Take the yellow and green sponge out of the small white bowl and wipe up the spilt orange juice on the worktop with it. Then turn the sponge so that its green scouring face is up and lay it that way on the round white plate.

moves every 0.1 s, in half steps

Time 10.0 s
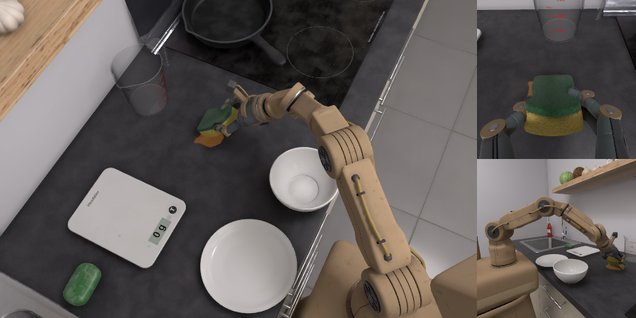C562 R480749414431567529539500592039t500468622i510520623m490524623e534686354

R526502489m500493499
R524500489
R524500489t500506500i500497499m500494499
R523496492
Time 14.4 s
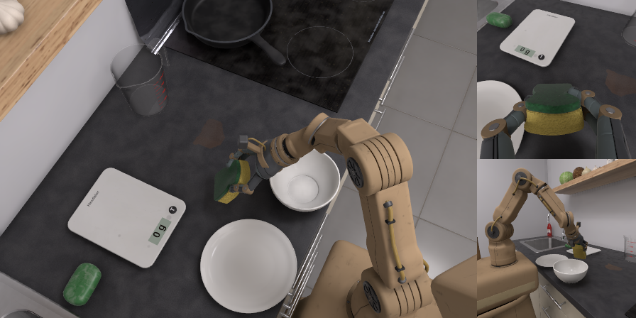C562 R486737368427569498497499600040t500468622i510520623m490524624e540661335

R498496391499458498500t500509499i500494499
R500496390498456499500t500507499i500496499m500493498
R500498390497456497500t500505500i500498500m500494499
R498498393499458496500t500504500m500495499
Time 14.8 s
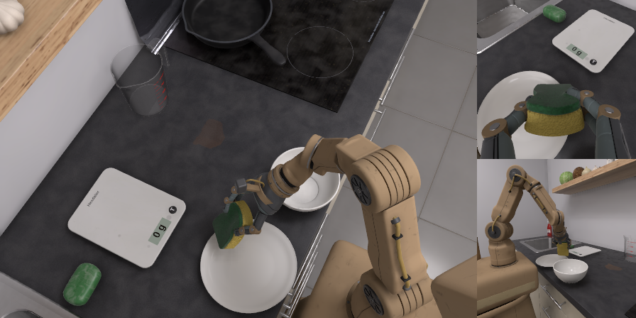C562 R486736344433570476466499594038t500469622i510520623m490524624e540657327

R498500399499460498500t500503500
R498510416499466498500i500499499m500495499
R499520436498474499500
R499524467498484501500t500504499m500496499
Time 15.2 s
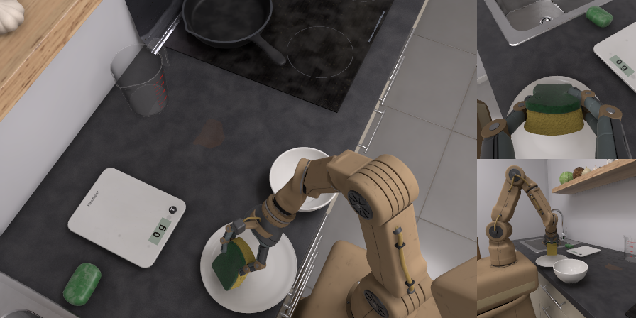C562 R485739327440571463447499585040t500468623i510521623m490524624e538655323

R500522492m500495499
R500514500t500506499i500496499m500494498
R501506502499500498500t500510499i500493499m500491498
Rt500512499i500492499m500490498
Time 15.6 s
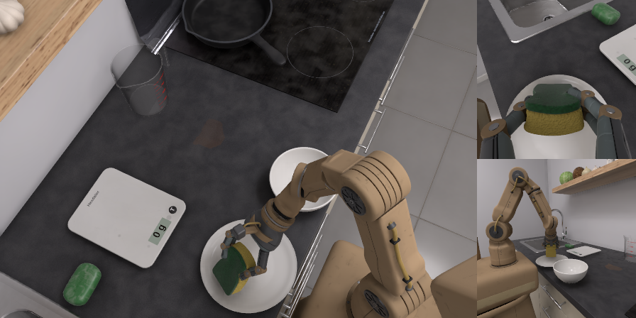C562 R486741326441571462445500584039t500469622i510520623m490524624e536656325

hold
Rt500507499i500496499m500492499
Rt500505499m500493499
R499498502t500504499i500498499m500494499
